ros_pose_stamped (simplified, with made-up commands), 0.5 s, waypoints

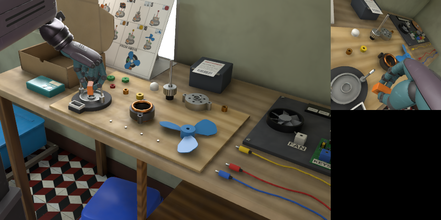R 418 -26 105, 0 -2 -100, 22 -98 2, 11, tips 15 33 125, 24 58 126, 6 60 125, -10 42 56, -22 42 51. Base. Camera -455 -411 583, 84 16 -51, 20 -98 3
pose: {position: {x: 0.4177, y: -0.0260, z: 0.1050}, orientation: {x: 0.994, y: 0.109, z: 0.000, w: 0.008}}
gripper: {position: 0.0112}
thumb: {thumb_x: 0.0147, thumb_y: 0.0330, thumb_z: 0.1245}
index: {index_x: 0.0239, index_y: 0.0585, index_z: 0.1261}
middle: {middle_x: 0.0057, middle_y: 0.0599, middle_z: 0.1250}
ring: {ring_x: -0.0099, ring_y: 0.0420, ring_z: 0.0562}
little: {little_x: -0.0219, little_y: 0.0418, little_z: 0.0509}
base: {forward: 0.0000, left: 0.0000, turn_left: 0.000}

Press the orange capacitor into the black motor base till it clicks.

pose: {position: {x: 0.4188, y: -0.0039, z: 0.1168}, orientation: {x: 0.950, y: 0.311, z: 0.004, w: 0.012}}
gripper: {position: 0.0000}
thumb: {thumb_x: 0.0168, thumb_y: 0.0486, thumb_z: 0.1198}
index: {index_x: 0.0222, index_y: 0.0494, index_z: 0.1232}
middle: {middle_x: 0.0063, middle_y: 0.0541, middle_z: 0.1226}
ring: {ring_x: -0.0104, ring_y: 0.0415, ring_z: 0.0568}
little: {little_x: -0.0215, little_y: 0.0418, little_z: 0.0508}
base: {forward: 0.0000, left: 0.0001, turn_left: 0.000}
